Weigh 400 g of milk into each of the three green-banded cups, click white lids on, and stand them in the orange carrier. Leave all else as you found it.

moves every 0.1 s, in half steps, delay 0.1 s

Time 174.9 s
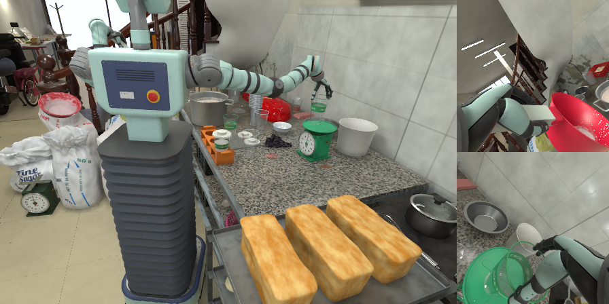C528 R625592585500600500595500531081t512490603i518588604m503586606e550566528 L355542638522586546501547412027t514482605i518443606m504442605e348584573

R497502497 Lt501481495
R495512495
R495518495
R495518497
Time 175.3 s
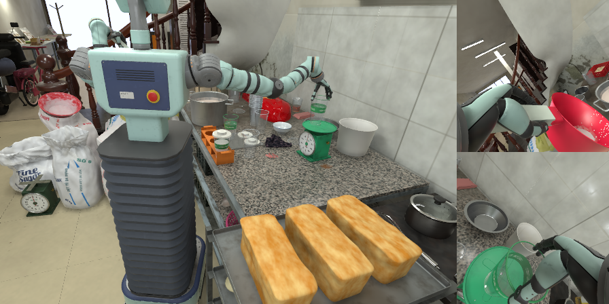C528 R625594584500600500595500531081t512490603i518588604m503586606e550568527 L355542638522586546501547412027t514482605i518443606m504442605e348584573

R495514497
hold
hold
hold
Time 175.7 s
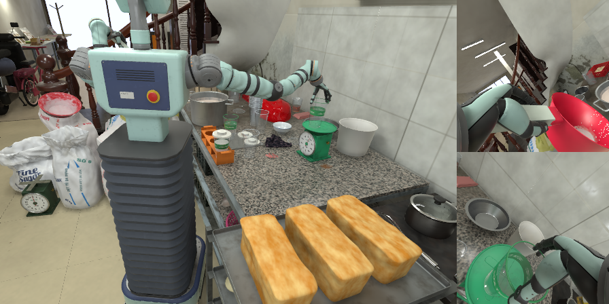C528 R624597584500600500595500531081t512490603i518588604m503586606e550570526 L355542638522586546501547412027t514482605i518443606m504442605e348584573

hold
R498496499t499513503
R496496499
hold
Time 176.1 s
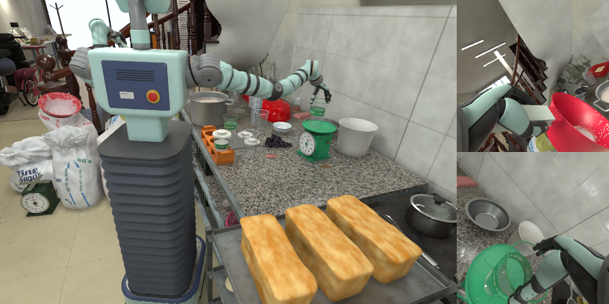C528 R624597584500600500595500531081t512490603i518588604m503586606e550569527 L355542638522586546501547412027t514482605i518443606m504442605e348584573

hold
Rt500511503i500492502m500496500
Rt500504501i500497501m500498500
Rt501500500i500501500m500501500
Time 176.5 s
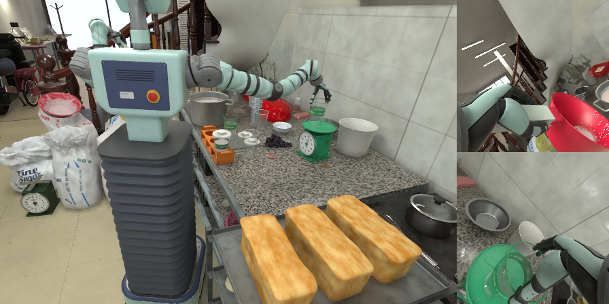C528 R624597584500600500595500531081t511489603i518588604m503586606e550570527 L355542638522586546501547412027t514482605i518443606m504442605e348584573

Rt500500499i500502499
Rt500499499i500501499m500502500
Rt500498499i500501499m500503500
Rt500495498i500505497m500507497
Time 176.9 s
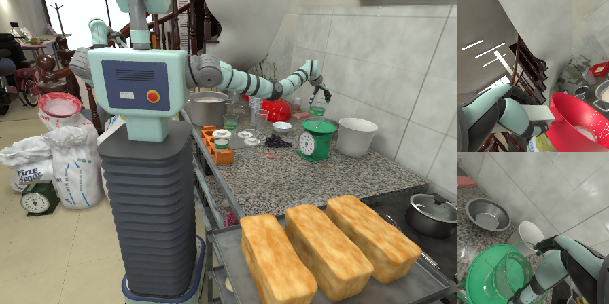C528 R624597584500600500595500531081t511487602i518590603m503587606e550570527 L355542638522586546501547412027t514482605i518443606m504442605e348584573

Rt503490494i500512492m500512493
Rt503492495i500510494m500511493
Rt504495497i500506497
Rt500499499
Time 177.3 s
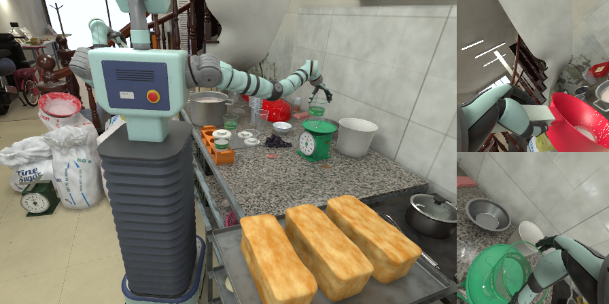C528 R624597584500600500595500531081t513480599i518598599m503596602e550570527 L355542638522586546501547412027t514482605i518443606m504442605e348584573

hold
Rt499500499
Rt498500499
Rt499500499
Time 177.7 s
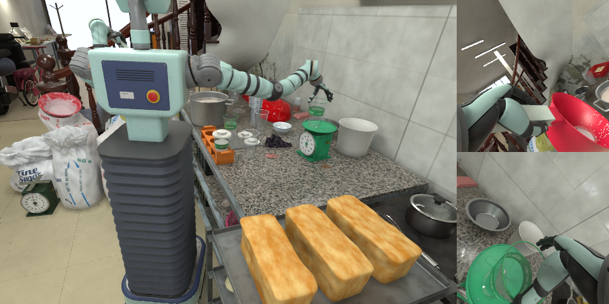C528 R624597584500600500595500531081t514478597i518601597m503601599e550570527 L355542638522586546501547412027t514482605i518443606m504442605e348584573

hold
hold
Lt500481495m500505499
hold
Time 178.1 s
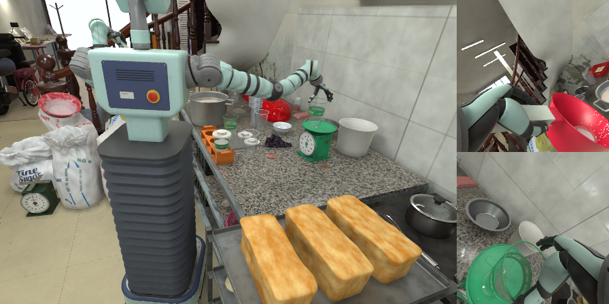C528 R624597584500600500595500531081t513478596i518601597m503601599e550570527 L355542638522586546501547412027t514482605i518443606m504442605e348584573

hold
R497494497
R497480497
R499462496
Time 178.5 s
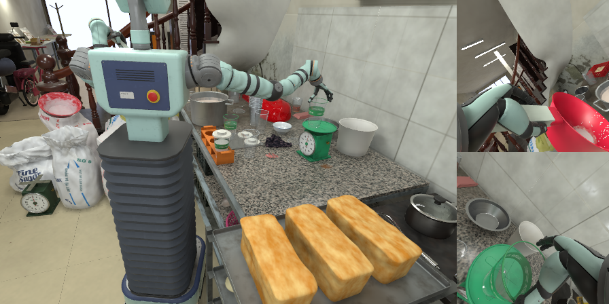C528 R624597584500600500595500531081t513478596i518601597m503601599e550570526 L355542638522586546501547412027t512482605i518443606m503442605e348584573

R499456496
R497458497 Lt503481495
R497472497
hold
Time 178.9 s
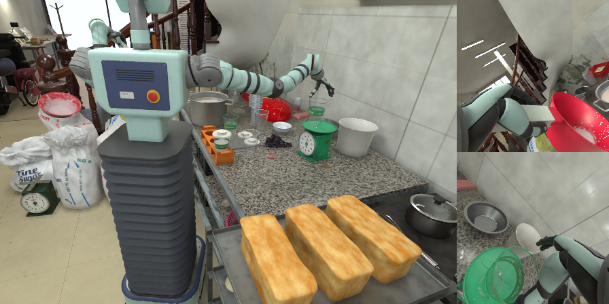C528 R624590584500600500595500531081t513478596i518601597m503601598e550566527 L355542638522586546501547412027t512482605i518443606m503442605e348584573

hold
hold
R498496499
hold
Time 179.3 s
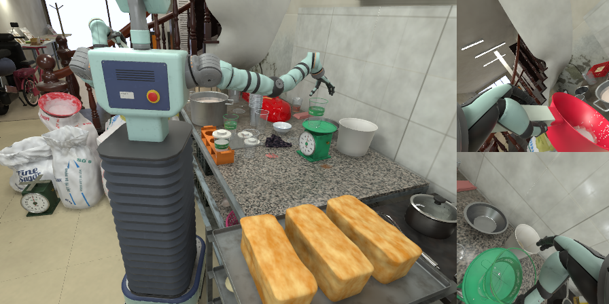C528 R625589584500600500595500531081t513478596i518601597m503601598e551566528 L355542638522586546501547412027t513482605i518443606m503442605e348584573

hold
hold
hold
R471488493500492500500
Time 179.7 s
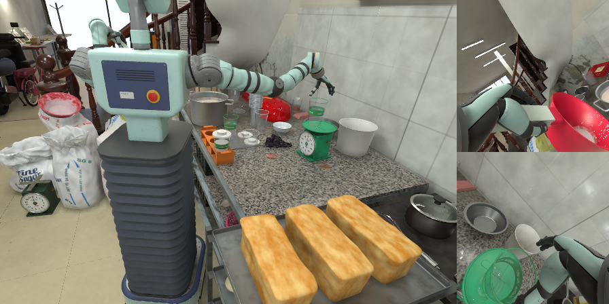C528 R625588584500600500595500531081t513478596i518601597m503601598e550566528 L355542638522586546501547412027t513482605i518443606m503442605e348584573

R441476489500482500500
R412466482501474502500
R391460477501468502500
R380458476500464500500e485552469
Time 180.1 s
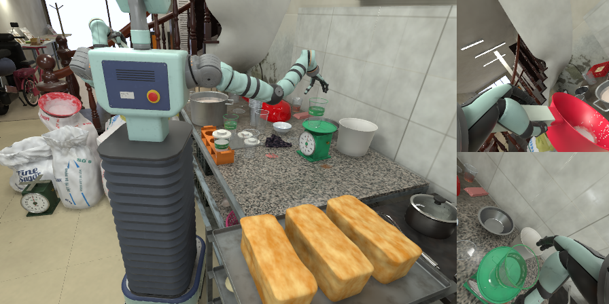C528 R616586583500600500592500540081t513478596i518601597m503601598e549574522 L356542638522586546501547412027t513482605i518443606m503442605e348584573

R378458477499464502500e488538476
R378458477499464502500
R380456478499462502500e507500463
R382456478499462502500e530466432
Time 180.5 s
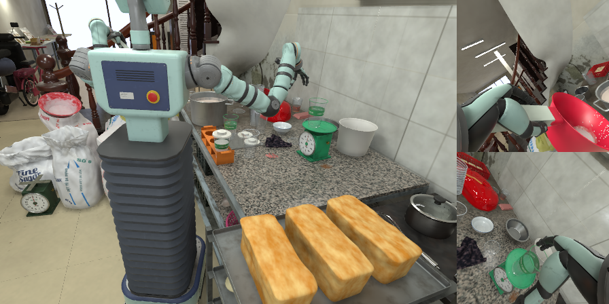C528 R587576577502600501576498565081t513478596i518601597m503601598e546585515 L355542638522586546501547412027t513482605i518443606m503442605e348584573

R389460478497466505500e536446426
R408470481497472505500
R434476486499480504500
R465486493499488504500
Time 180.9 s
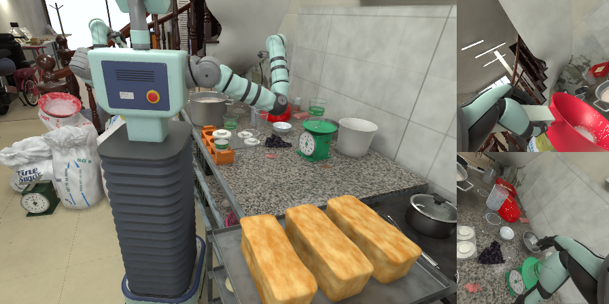C528 R564568573502600501558499582081t513478596i518601597m503601598e552577502 L355542638522586546501547412027t513482605i518443606m503442605e348584573

R487494497
hold
hold
B500500499
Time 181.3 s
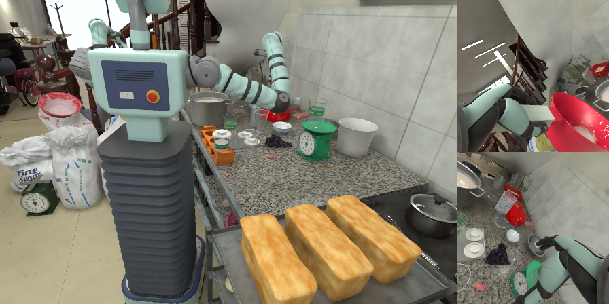C528 R560567573500600500553500585081t513478596i518601597m503601598e553574500 L355543638522586546501547412027t513482605i518443606m503442605e348584573

B498503489
B494509472
B490514456
B488517447
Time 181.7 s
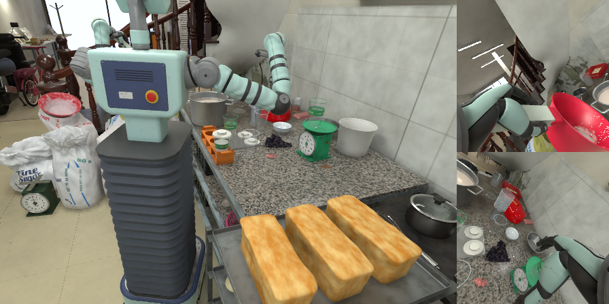C528 R562568566499600500557500582081t513478596i518601597m503601598e551574493 L360543640524586545497547412027t513482605i518443606m503442605e349584575

B488517447
B490514455
B493509470
Lt504481495i499513496m501506498 B497504487
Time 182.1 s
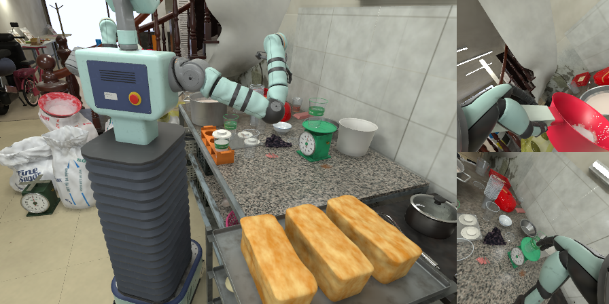C528 R561566538500600501569499573081t513478596i518601597m503601598e541574470 L373542642531586541484547413027t513482605i518443606m503442605e354584581

B500501494
B501500489
B502501481
B502502474
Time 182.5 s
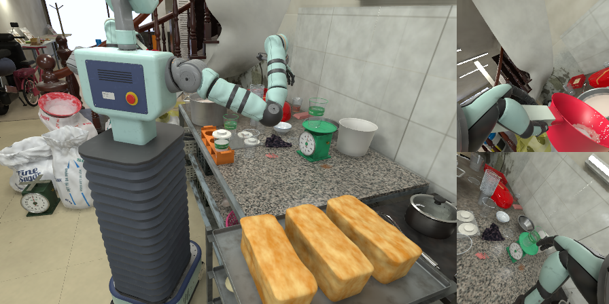C528 R563567534500600500571500570081t513478596i518601597m503601598e539574465 L379543645532586539480547414027t514482605i518443606m504442605e356584583

B502502467
B502502459
Lt501481495m500505498 B503503453
B503504447
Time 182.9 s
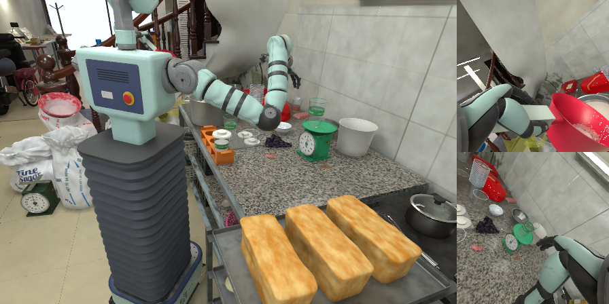C528 R564567521500600500577500564081t513478596i518601597m503601598e535574453 L391542647536586537473547416027t514482605i518443606m504442605e365584589

B503504441
B504503436
B505504432
B504505428
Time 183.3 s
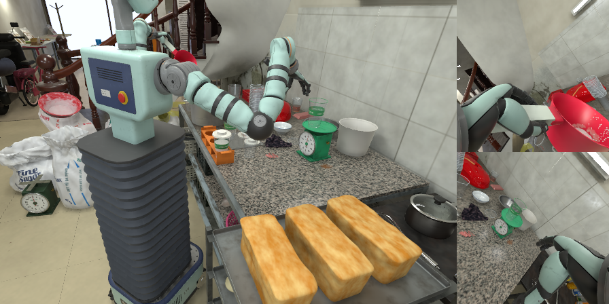C528 R566567493500600500588500547081t513478596i518601597m503601598e525574433 L421543651542586529457547423027t514482605i518443606m504442605e382584598

B504505425
B505504422
B505504420
B505505419
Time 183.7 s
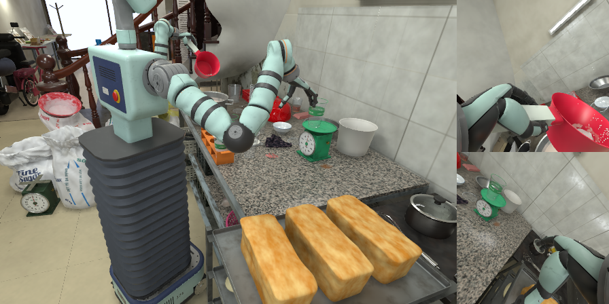C528 R561567460500600500597500526081t513478596i518601597m503601598e507574412 L456542647548586519440547435027t514482605i518443606m504442605e406584605

B505505418
B505505418
B505505419
B505505421
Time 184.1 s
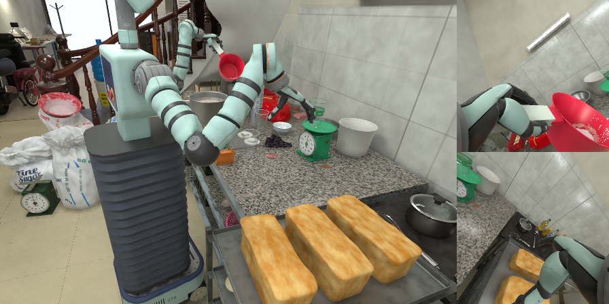C528 R547567426500600500600500501081t513478596i518601597m503601598e482574393 L492542634551586506426547452027t514482605i518443606m504442605e433584605

B505505423
B505504426
B504504430
B504504434
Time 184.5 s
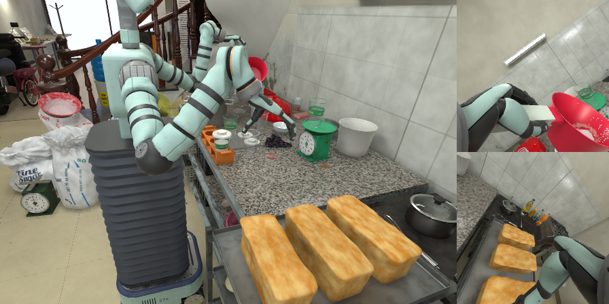C528 R526567399500600500597500477081t513478596i518601597m503601598e455575382 L522542614551586494417547471027t514482605i518443606m504442605e458584600

Lt500481495 B504504438
B503504444
B503503450
B503502455
